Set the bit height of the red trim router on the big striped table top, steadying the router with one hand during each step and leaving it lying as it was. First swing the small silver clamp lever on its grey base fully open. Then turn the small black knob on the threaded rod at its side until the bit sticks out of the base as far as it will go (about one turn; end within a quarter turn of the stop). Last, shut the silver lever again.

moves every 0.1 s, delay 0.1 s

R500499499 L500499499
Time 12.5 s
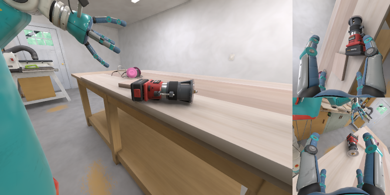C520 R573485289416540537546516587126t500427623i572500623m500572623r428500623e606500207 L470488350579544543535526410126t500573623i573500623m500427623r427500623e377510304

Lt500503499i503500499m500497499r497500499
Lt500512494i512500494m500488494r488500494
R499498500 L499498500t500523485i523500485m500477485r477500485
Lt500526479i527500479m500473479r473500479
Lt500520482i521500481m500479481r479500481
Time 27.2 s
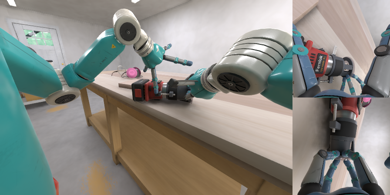C520 R538522340506542590569433527018t500486621i511500624m500517622r487500623e574513232 L518509361562558553530420552126t500605599i604500600m500395599r396500600e427519335

Rt501520488i460501461m503465472r536502468 L503500512
Rt501520488i460501461m503465472r536502468 L503500510
Rt501520488i460501461m503465472r536502468 L500495503
Rt501520488i460501461m503465472r536502468 L498489495m500498497
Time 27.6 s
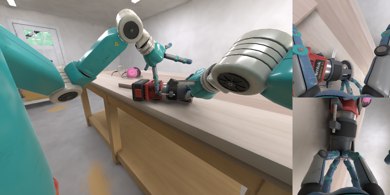C520 R538522339506542590569433527018t500486622i511500624m500517622r487500623e574513232 L519509365561558553530420552126t500605599i604500600m500396600r396500600e427519336

Rt501520488i460501461m503465472r536502468 L497485492
Rt501520488i460501461m503465472r536502468 L497486493m500499498
Rt501520488i460501461m503465472r536502468 L498490496
Rt501520488i460501461m503465472r536502468 L499494498m500498498
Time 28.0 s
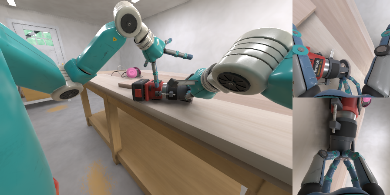C520 R538522339506542590569433527018t500486622i511500624m500517622r487500623e574513232 L518504363562557554530419551126t500605599i604500600m500396601r396500600e428517337

Rt501520488i460501461m503465472r536502468 L499496499
Rt501520488i460501461m503465472r536502468
Rt501519488i460501461m503465472r536502468
Rt501519488i460501461m503465472r536502468
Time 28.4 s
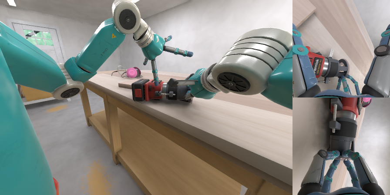C520 R538522339506542590569433527018t500486622i511500624m500517622r487500623e574513232 L518502362562557554530419551126t500605599i604500600m500396600r396500600e428516337

Rt501519488i460501460m503465472r535502468 L503497502
Rt501519488i460501460m503465472r535502468 L516489512499500501500
Rt501519488i460501460m503465472r535502468 L531481524498500502500
Rt501519488i460501460m504465472r535502468 L539485533498500502500
Rt501519488i460501460m504465472r535502468 L539495537498501502500
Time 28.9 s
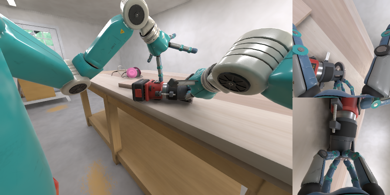C520 R538522339506542590569433527018t500486621i511500624m500517622r487500623e574513232 L525499368561558554531420552126t500605599i604500600m500396600r396500600e436512341

Rt501519488i460501460m504465472r535502468 L534507540499500502500
Rt501519488i460501460m504465472r535502468 L530516541499500502500
Rt501519489i460501461m504465472r535502469 L525526540499500501500
Rt501519488i460501460m504465472r535502469 L519532536499500501500
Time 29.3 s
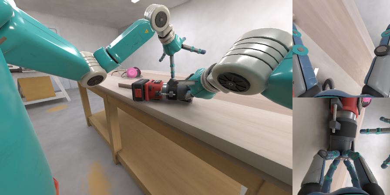C520 R538522339506542590569433527018t500486621i511500624m500517622r487500623e574513232 L541502387559562551534423554126t500605599i604500600m500396600r396500600e451507343

Rt501519488i460501460m504465472r535502469 L511535524
Rt501519488i460501460m504465472r535502469 L505532511
Rt501519489i460501460m504465472r535502469 L501525501
Rt501519489i460501460m504465472r535502469 L498514495
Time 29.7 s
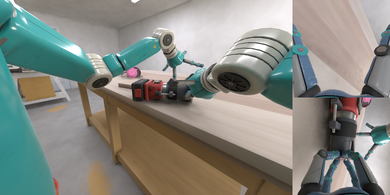C520 R538522339506542590569433527018t500486621i511500624m500517622r487500623e574513232 L546516395559563551535424554126t500605599i604500600m500396600r396500600e453509342

Rt501519489i460501460m504465472r535502469 L497501491
Rt501519488i460501460m504465472r535502469 L496491490
Rt501519488i460501460m504465472r535502469 L496484491
Rt501519488i460501460m504465472r535502469 L496483491
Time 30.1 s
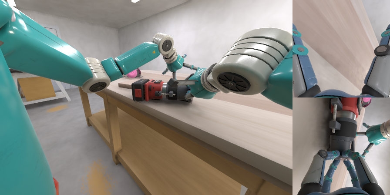C520 R538522339506542590569433527018t500486622i511500624m500517622r487500623e574513232 L545517392559563551535423554126t500605599i604500600m500398603r396500600e451511341

Rt501519489i460501460m504465472r535502469 L496483489m500496495
Rt501519489i460501460m504465472r535502469 L496485487m500495493
Rt501519489i460501460m504465472r535502469 L495488486m500494493
Rt501519489i460501460m504465472r535502469 L495492487m500494493
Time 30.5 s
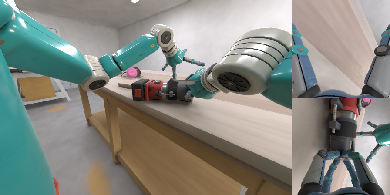C520 R538522339506542590569433527018t500486622i511500624m500517622r487500623e574513232 L543511388559563551535423554126t500605599i604500600m500398602r396500600e450510342

Rt501519489i460501460m504465472r535502469 L495495488m500495493e498504498
Rt501519488i460501460m504465472r535502469 L496495490
Rt501519488i460501460m504465472r535502469 L498491495m500497496
Rt501519488i460501459m504465472r535502469 L498484497m500495494
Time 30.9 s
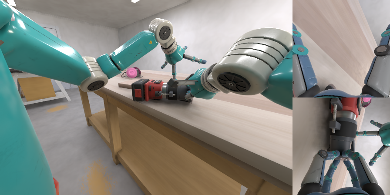C520 R538522339506542590569433527018t500486622i511500624m500517622r487500623e574513232 L542509384559562552535423554126t500605599i604500600m500398602r396500600e449511341

Rt501519489i460501460m504465472r535502469 L494474494m500494492
Rt501519489i460501460m504465472r535502469 L488466488500500499500m500493491
Rt501519488i460501459m504465472r535502469 L482465481m500497496
Rt501519488i460501459m504465472r535502469 L477469476m500499499
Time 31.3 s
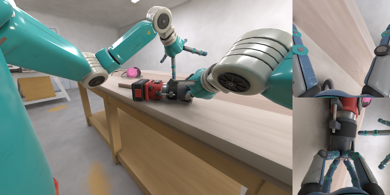C520 R538522339506542590569433527018t500486622i511500624m500517622r487500623e574513232 L538498380560561552534422553126t500605599i604500600m500395600r396500600e448506344

Rt501519488i460501459m504465472r535502469 L473473472501500499500
Rt501519488i460501459m504465472r535502469 L471477471
Rt501519488i460501459m504465472r535502469 L470481470501500499500e485498501
Rt501519489i460501459m504465472r535502469 L471483470e483494502
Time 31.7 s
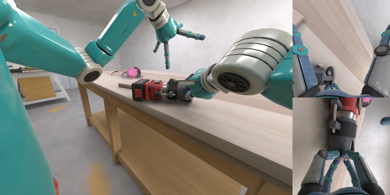C520 R538522339506542590569433527018t500486622i511500624m500517622r487500623e574513232 L528488370560560552533421552126t500605599i604500600m500396601r396500600e443504345

Rt501519489i460501459m504465472r535502469 L475487474e478488504
Rt501519489i460501459m504465472r535502469 L481491480500500500500e483489503
Rt501519488i460501459m504465472r535502469 L490495489
Rt501519488i460501459m504465472r535502469 L497498497500500500500
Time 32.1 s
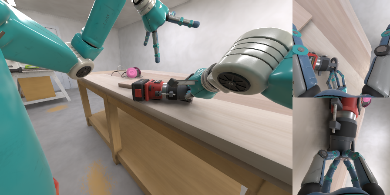C520 R538522339506542590569433527018t500486622i511500624m500517622r487500623e574513232 L518482359561559553532421552126t500605599i604500600m500396600r396500600e435500346

Rt501519489i460501460m504465473r535502470
Rt501519489i460501459m505465472r535502469
Rt501519489i460501459m505465472r535502470
Rt501519489i460501459m505465472r535502470 L500498499
R500500499t501510495i475501483m502480489r520501487
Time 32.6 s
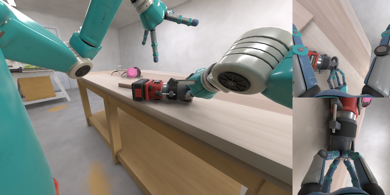C520 R538522339506542590569433527018t500486622i511500624m500517622r487500623e574513232 L517482358561559553532421552126t500605599i604500600m500396600r396500600e435500346

R500500498t500500499i499500500m500499500r501500500
Rt500499500i501500500m500502500r498500500
R500499497t500498500i502500500m500503500r497500500
R500498497t500496500i503500499m500504500r496500500
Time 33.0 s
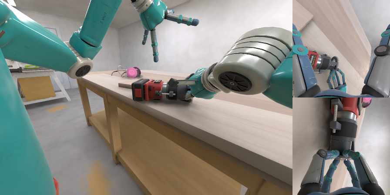C520 R538522339506543590569433527021t500484622i514500625m500519623r485500623e575513231 L517482358561559553532421552126t500605599i604500600m500396600r396500600e435499346

R500498497t500491500i510500498m500508500r490500500
R499496494t500483501i523500497m500516500r483500500
R498494490t500477501i529500497m500523500r477500500
R498490484t500474501i528500499m500527500r473500500
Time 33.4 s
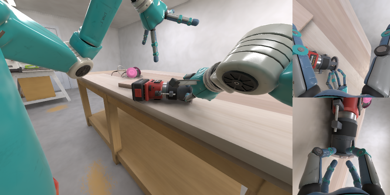C520 R538521336505543590569433528053t500467623i533500623m500534623r470500623e576514230 L517482358561559553532421552126t500605599i604500600m500396600r396500600e435499346

R498484477t500480500i520500500m500521500r477500500
R498479472t500489500m500511500
R498475471
R498475476e511494496
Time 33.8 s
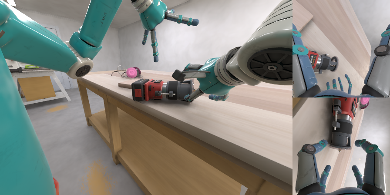C520 R538513325505543590569433528091t500448623i552500623m500552623r448500623e581515227 L517482358561559553532421552126t500605599i604500600m500396600r396500600e435500346

R498478483r499500500
R498484490
R499492495
hold
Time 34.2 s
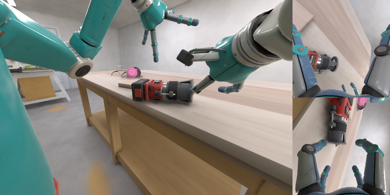C520 R537507320505543590569433528091t500447623i553500623m500552623r447500623e583512226 L517482358561559553532421552126t500605599i604500600m500396600r396500600e435500346

hold
hold
hold
hold
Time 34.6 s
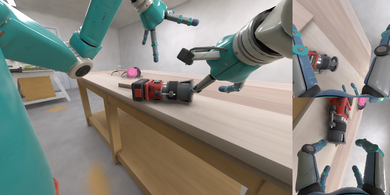C520 R537507320505543590569433528092t500447623i553500623m500552623r447500623e583512226 L517482358561559553532421552126t500605599i604500600m500396600r396500600e435500346

hold
hold
hold
hold
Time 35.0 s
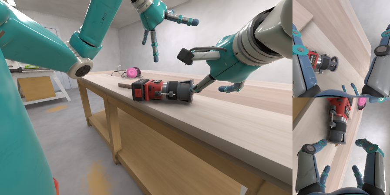C520 R537507320505543590569433528092t500447623i553500623m500552623r447500623e583512226 L517482358561559553532421552126t500605599i604500600m500396600r396500600e435500346

done
